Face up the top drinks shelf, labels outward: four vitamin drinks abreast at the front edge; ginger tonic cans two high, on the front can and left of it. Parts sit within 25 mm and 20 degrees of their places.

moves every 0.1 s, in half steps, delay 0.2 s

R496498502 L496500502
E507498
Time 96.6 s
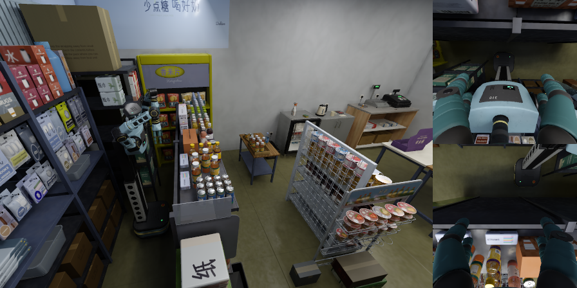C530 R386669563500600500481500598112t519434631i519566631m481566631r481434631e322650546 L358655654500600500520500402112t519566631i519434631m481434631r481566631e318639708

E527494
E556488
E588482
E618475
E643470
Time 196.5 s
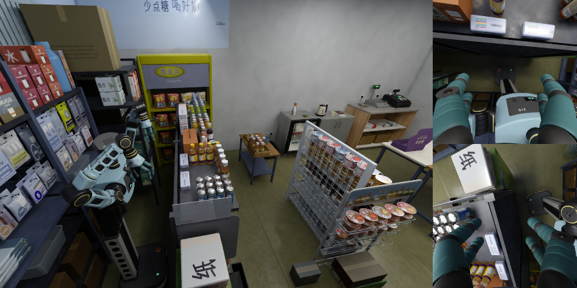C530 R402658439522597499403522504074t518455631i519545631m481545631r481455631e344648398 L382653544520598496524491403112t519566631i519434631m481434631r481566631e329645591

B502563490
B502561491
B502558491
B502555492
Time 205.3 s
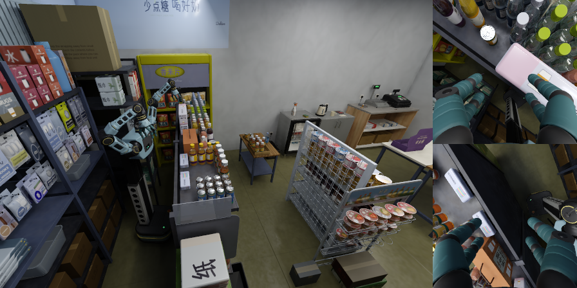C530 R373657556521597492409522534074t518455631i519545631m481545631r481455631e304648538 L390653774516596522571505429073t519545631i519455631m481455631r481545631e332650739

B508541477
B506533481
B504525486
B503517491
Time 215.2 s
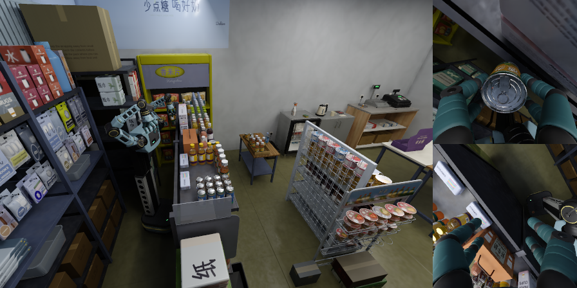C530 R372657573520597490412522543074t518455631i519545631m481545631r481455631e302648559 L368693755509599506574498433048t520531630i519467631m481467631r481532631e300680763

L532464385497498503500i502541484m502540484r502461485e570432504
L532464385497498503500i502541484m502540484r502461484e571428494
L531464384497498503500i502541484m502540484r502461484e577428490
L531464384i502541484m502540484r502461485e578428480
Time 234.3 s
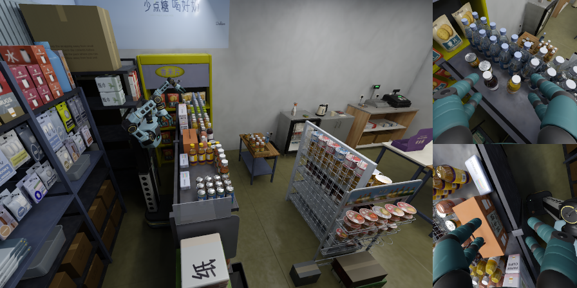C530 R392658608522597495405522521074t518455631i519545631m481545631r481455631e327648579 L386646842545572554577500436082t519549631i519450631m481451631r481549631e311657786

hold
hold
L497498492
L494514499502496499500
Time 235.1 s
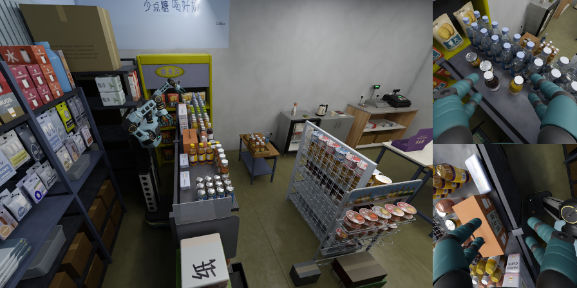C530 R392658609522597495405522521074t518455631i519545631m481545631r481455631e327648579 L386650844544571555578500437082t519549631i519450631m481451631r481549631e310658787

L481630532519478489500
L481632529520478487500
L485626527518480488500
L486604522515484490500
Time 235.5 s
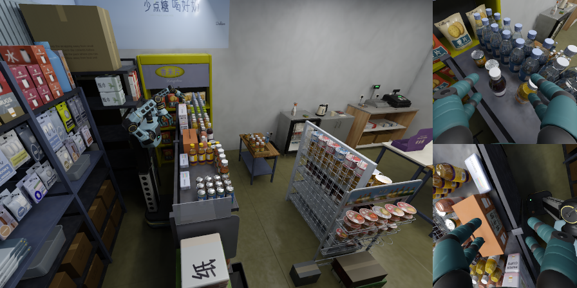C530 R392657610522597495405522521074t518455631i519545631m481545631r481455631e327648579 L382670852540561569586501448082t519549631i519450631m481451631r481549631e296671789

L490578517510490493500
L493546507507494496500
L497522502
hold
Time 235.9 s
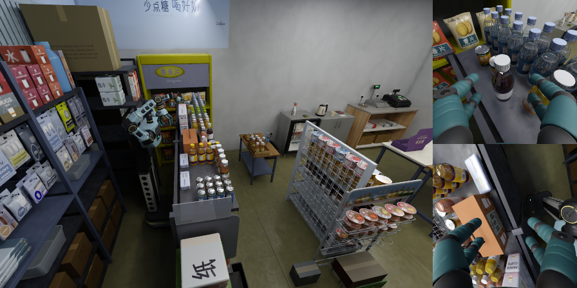C530 R392657609522597495405522521074t518455631i519545631m481545631r481455631e327648579 L381684855538554575589500455082t519549631i519450631m481451631r481549631e291675788

hold
hold
L502506503
L504518509
L509536520
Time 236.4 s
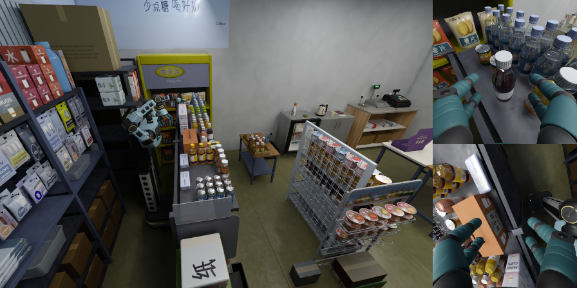C530 R392658609522597495405522521074t518455631i519545631m481545631r481455631e327648579 L380686855538553576589500455082t519549631i519450631m481451631r481549631e290676787

L512550528
L515560533
L515564533
L514562532498498501500
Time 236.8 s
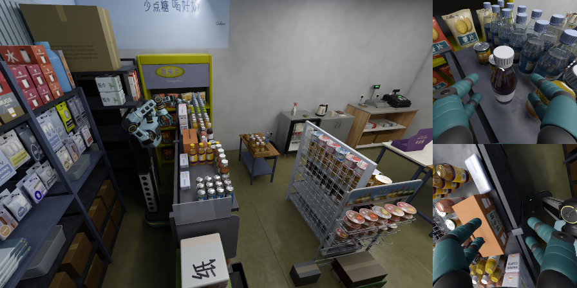C530 R392657609522597495405522521074t518455631i519545631m481545631r481455631e327648579 L382692859538553576590500455082t519549631i519450631m481451631r481549631e291676788

L513558527
L511550524
L509544520500500500500
L507534514
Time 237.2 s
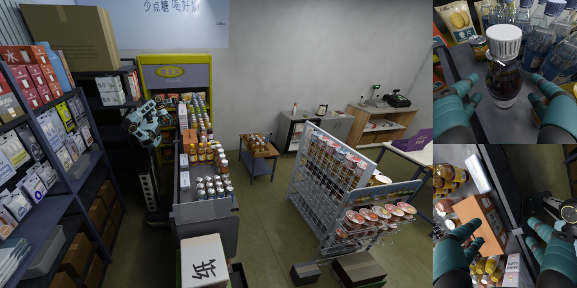C530 R392657609522597495405522521074t518455631i519545631m481545631r481455631e327648579 L384702864537553576590500456082t519549631i519450631m481451631r481549631e294678791

L504526509
hold
L500506500
hold
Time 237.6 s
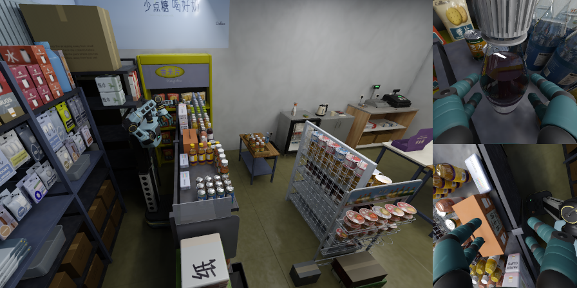C530 R392657609522597495405522521074t518455631i519545631m481545631r481455631e327648579 L386707867537553576590500456082t519549631i519450631m481451631r481549631e296679793

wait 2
Lt499494500i500505500m500505500r500495500
hold
Lt500494500i500505500m500505500r500495500
Lt500494500i500505500m500505500r500495500
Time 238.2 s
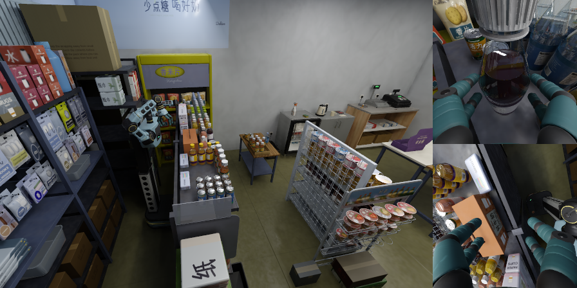C530 R392657609522597495405522521074t518455631i519545631m481545631r481455631e327648579 L386708867537553576590500456080t519547631i519451631m481452631r481548631e296679793

Lt500494500i500505500m500505500r500495500
Lt500494500i500505500m500505500r500495500
Lt500495500i500505500m500505500r500495500
Lt500500501i500505500m500505500r500495500
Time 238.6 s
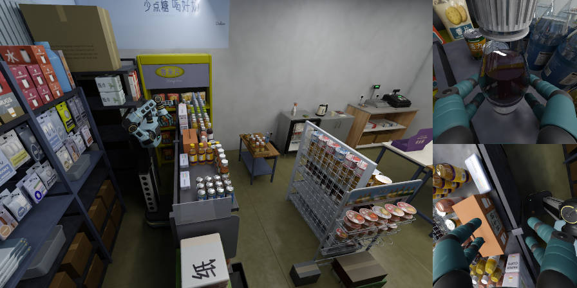C530 R392657609522597495405522521074t518455631i519545631m481545631r481455631e327648579 L386708867537553576590500456066t518539631i519457631m481458631r481542631e296679793

L499498498i500505500m500501500r500495500
Li500499500r500495500
Lt500499500i500501500m500502500r500499500
Lt500489498i500516498m500516498r500485498
Lt500480496i500530494m500530494r500471493
Lt500475493i500538488m500538488r500462487
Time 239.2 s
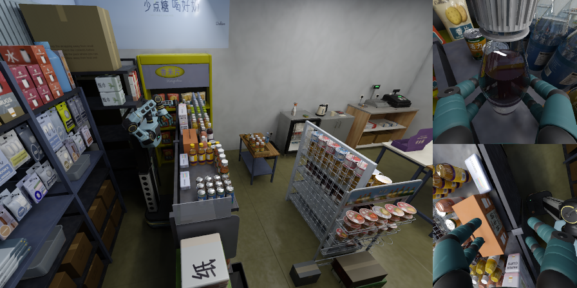C530 R392657609522597495405522521074t518455631i519545631m481545631r481455631e327648579 L386708867537553576590500456060t518537631i519461631m481462631r481537631e296679793

Lr500463488
Lt500478494i500538488r500464488
Lt500478495m500538488
hold
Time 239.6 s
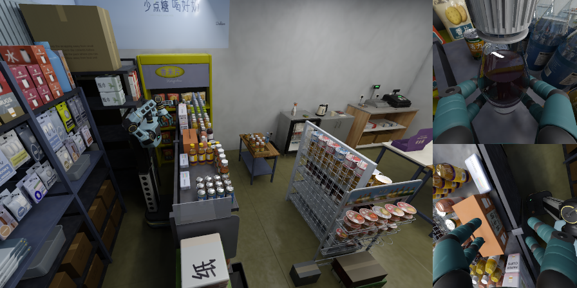C530 R392657609522597495405522521074t518455631i519545631m481545631r481455631e327648579 L386708867537554576590500456055t519534630i519463631m481464631r481534631e296679793

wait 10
L498494497
L497490492502500499500
L493486486
L487484473
L482486462
L478490452
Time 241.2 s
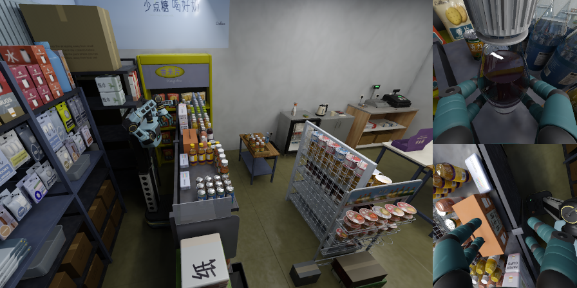C530 R392657610522597495405522521074t518455631i519545631m481545631r481455631e327648579 L386707866537553576590500456055t519534630i519463631m481464631r481534631e295679792

L477494455
L480500463
L486506476
L493508486
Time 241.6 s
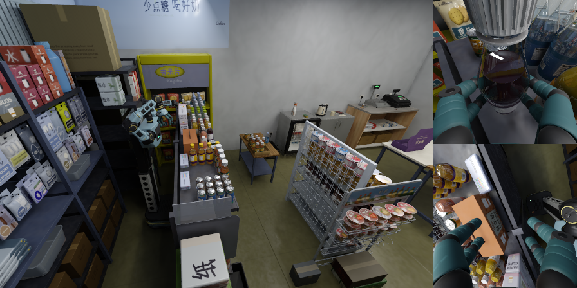C530 R392657609522597495405522521074t518455631i519545631m481545631r481455631e327648579 L383706860537553576590500456055t519534630i519463631m481464631r481534631e292678790

L497506492
L499502496
hold
hold
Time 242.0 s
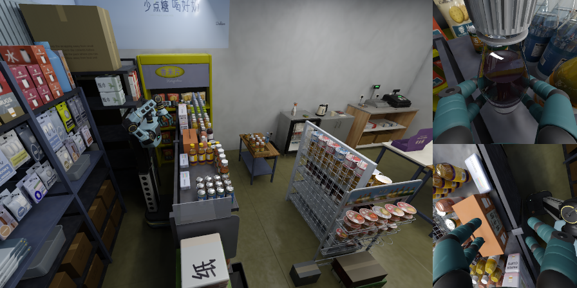C530 R392657610522597495405522521074t518455631i519545631m481545631r481455631e327648579 L382708859537553576590500456055t519534630i519463631m481464631r481534631e290678788

hold
hold
L499502498t500484497i500529493m500529493r500472493
Lt500494500i500510499m500510499r500490499
Lt500501500i500499500m500499500r500501500
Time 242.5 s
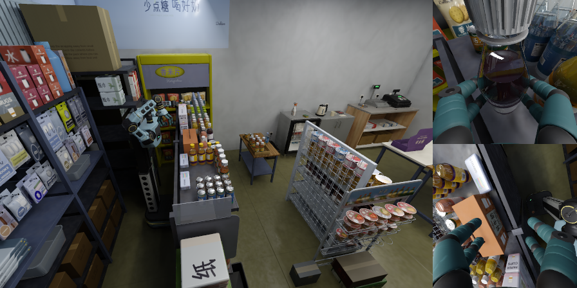C530 R392658609522597495405522521074t518455631i519545631m481545631r481455631e327648579 L382708858537553576590500456055t519534630i519463631m481464631r481534631e290678788

Lt500503500i500497500m500497500r500503500
Lt500504500i500495500m500495500r500505500
Lt500514500i500486500m500486500r500515500
Lt500515500i500489500m500490500r500513500
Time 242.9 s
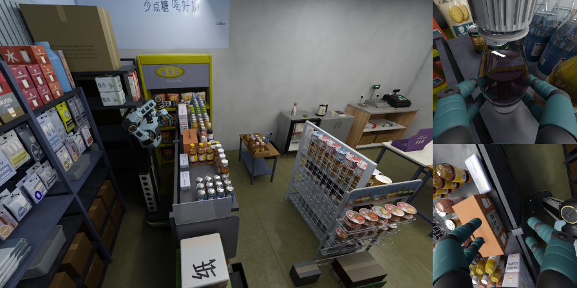C530 R392658609522597495405522521074t518455631i519545631m481545631r481455631e327648579 L382708858537553576590500456061t519537631i519460631m481461631r481537631e290678788

L498496497t500509500i500495500r500508500
Lt500501500m500499500
hold
hold
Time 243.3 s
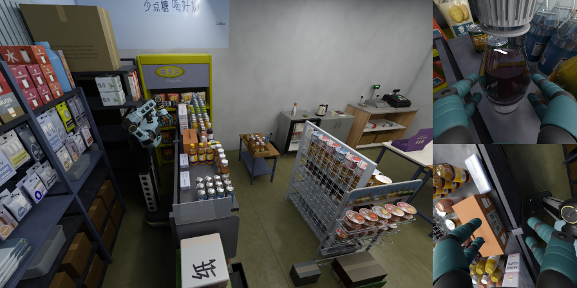C530 R392657609522597495405522521074t518455631i519545631m481545631r481455631e327648579 L381708858537553576590500456084t519551631i519450631m481451631r481549631e290678788

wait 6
L498488497
L498472494
L497448492
L496430491
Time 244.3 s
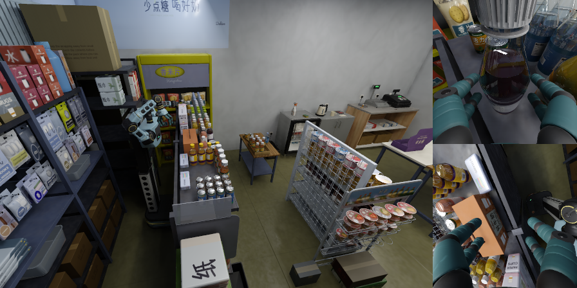C530 R392657609522597495405522521074t518455631i519545631m481545631r481455631e327648579 L381707858537553576590500456082t519549631i519451631m481451631r481549631e290677788

L495416489
L495410489e502494499
L495406489e504492499
L496406491
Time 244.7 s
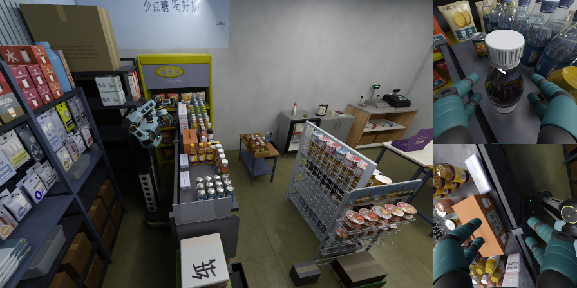C530 R392657609522597495405522521074t518455631i519545631m481545631r481455631e327648579 L381697857537553576590500456082t519549631i519451631m481451631r481549631e290675787

L497410495499502498500
L501416504496502498500
L508436533487504499500
L517462565477508498500
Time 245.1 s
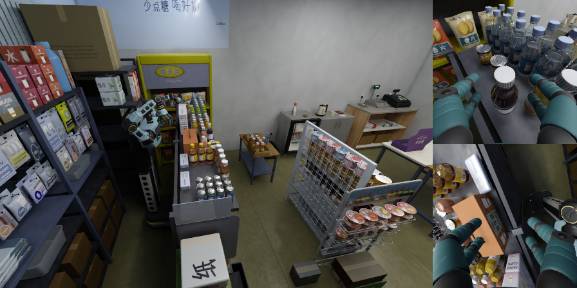C530 R392658609522597495405522521074t518455631i519545631m481545631r481455631e327648579 L380684856537553576590500456082t519549631i519451631m481451631r481549631e291674787

L523496603470512498500
L525526628466514499500
L524552633471516503500
L520572624476522507500
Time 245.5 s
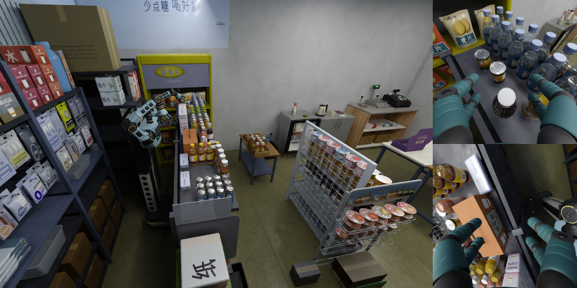C530 R392658609522597495405522521074t518455631i519545631m481545631r481455631e327648579 L383676866541562566587494452082t519549631i519451631m481451631r481549631e304675795

L520588598488528515500
L517596573497534521500
L515586548504534521500
L511566531507528517500
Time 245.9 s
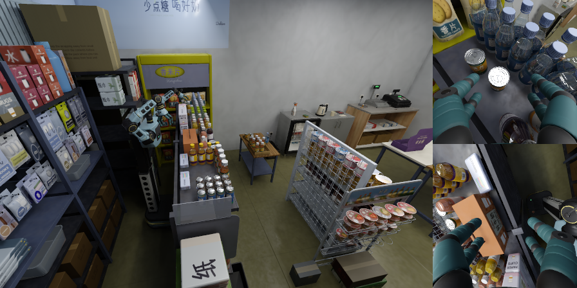C530 R392657610522597495405522521074t518455631i519545631m481545631r481455631e327648579 L387686884545572553582489444082t519549631i519451631m481451631r481549631e317679801

L504540517
hold
L498504501503502501500
hold
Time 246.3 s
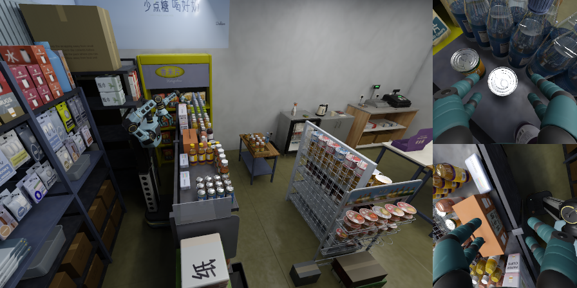C530 R392658609522597495405522521074t518455631i519545631m481545631r481455631e327648579 L389698890546576546572498431082t519549631i519451631m481451631r481549631e326682803

hold
L498498497
hold
hold
L500508500498498501500t500494500i500504500m500504500r500495500
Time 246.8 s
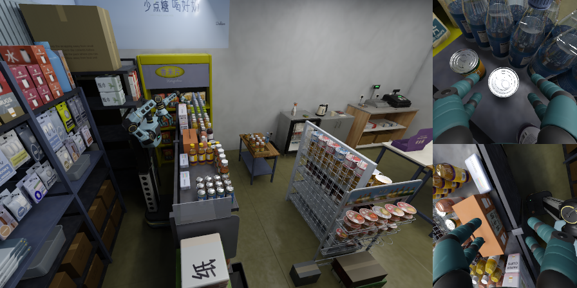C530 R392658609522597495405522521074t518455631i519545631m481545631r481455631e327648579 L389699891546575547572499430082t519549631i519451631m481451631r481549631e326683804

L502518503
L508538509498496504500t500494500i500504500m500504500r500495500
L513550513498494504500t500494500i500504500m500504500r500495500
L514558514t500494500i500504500m500504500r500495500
L512554514t500495500i500504500m500504500r500495500
